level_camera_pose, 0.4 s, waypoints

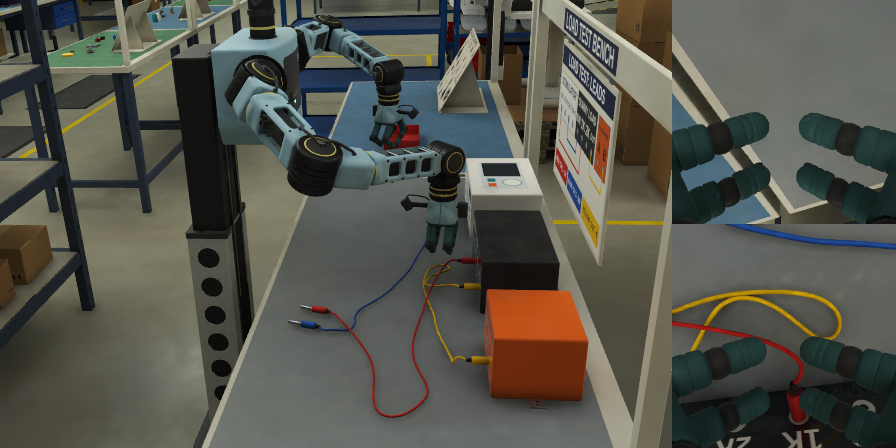R 207 718 1475, 0 100 0, 27 0 96, 18, tips 19 -17 109, 19 17 109, -19 17 109, -19 -17 109. L 129 652 2042, 0 100 1, -54 1 -84, 16, tips 19 16 109, 19 -16 109, -19 -16 109, -19 16 109. Base. Camera 776, -2 40 92, 100 4 0
R552679619500600500527500596018t500500500i500500500m500500500r500500500 L532663760500600501446501416016t500500500i500500500m500500500r500500500 B500500500

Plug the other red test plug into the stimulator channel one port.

R543664598500600500527500596038t500490503i500511503m500510503r500490502 L523667730500600500468500405016t500499499i500501500
